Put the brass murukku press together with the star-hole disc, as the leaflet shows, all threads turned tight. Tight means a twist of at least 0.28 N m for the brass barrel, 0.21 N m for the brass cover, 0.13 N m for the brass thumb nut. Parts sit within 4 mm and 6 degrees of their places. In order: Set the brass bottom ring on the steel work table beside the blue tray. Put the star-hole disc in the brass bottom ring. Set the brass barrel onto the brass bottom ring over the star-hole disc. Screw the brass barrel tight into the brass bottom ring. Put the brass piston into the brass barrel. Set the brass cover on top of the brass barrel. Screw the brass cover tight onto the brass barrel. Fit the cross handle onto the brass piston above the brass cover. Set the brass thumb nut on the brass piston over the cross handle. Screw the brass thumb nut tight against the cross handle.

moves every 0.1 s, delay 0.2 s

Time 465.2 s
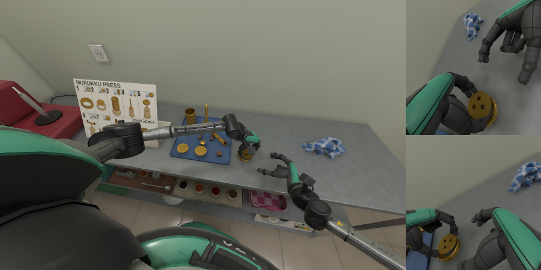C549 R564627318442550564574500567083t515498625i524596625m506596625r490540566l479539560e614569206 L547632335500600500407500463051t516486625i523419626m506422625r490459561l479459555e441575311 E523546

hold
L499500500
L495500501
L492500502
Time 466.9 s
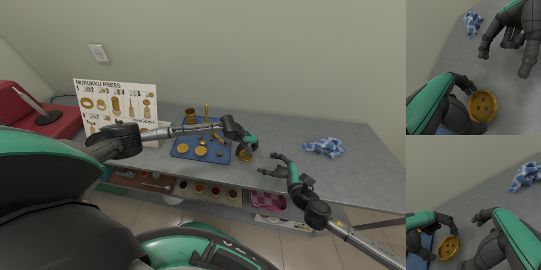C549 R564627318442550564574500567083t515498625i524596625m506596625r490540566l479539560e614569206 L545633336500600500407500463067t515494625i524412626m506413625r490459562l478460557e440575310 E523546

Lt500500499r500500502
Ll500501501
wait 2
Ll501501501
hold
L499497500e499496503
L497488500
L493479502500498500500
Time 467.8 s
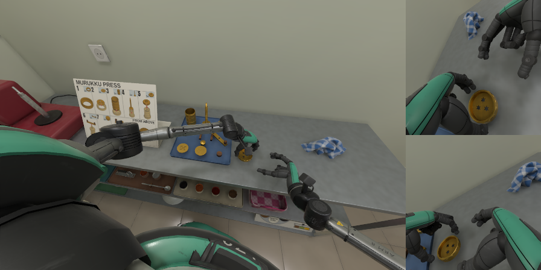C549 R564627318442550564574500567083t515498625i524596625m506596625r490540566l479539560e614569206 L545633336500600500407500463072t515496624i524409625m506410625r490460566l479461560e440575310 E523546

L477478507500488500500
L460481511499479500500
L450484513499474500500
L448486514500473500500
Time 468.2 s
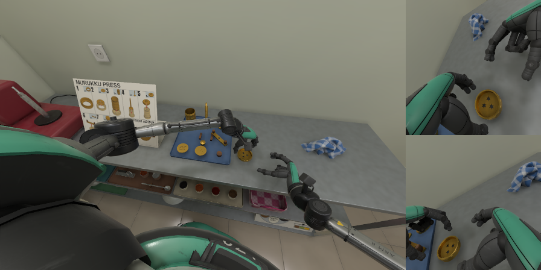C549 R564627318442550564574500567083t515498625i524596625m506596625r490540566l479539560e613569206 L541626337500600501410500456072t515496624i524409625m506410625r490460566l479461560e435572311 E523546

L448487515500472501500
L449487517500472501500e469487491
L452486522500471501500
L454485527500471501500
